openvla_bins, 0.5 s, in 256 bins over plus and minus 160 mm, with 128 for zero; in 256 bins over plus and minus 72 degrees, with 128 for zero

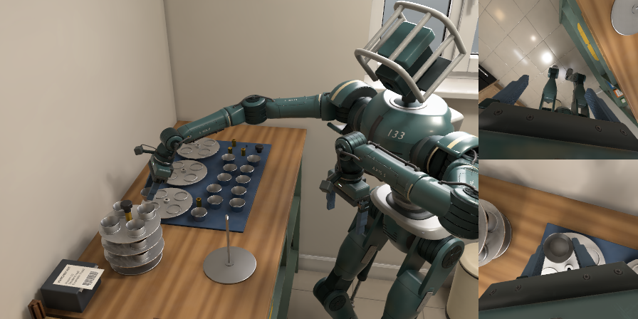R -306 109 1665, -41 84 36, -30 -49 82, 52. L 273 148 1271, 4 86 51, -46 -44 77, 110. Base. Camera 1021, -4 -86 -51

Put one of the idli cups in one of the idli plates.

133 146 136 128 128 128 100 128 128 128 128 128 128 255 128 128 128
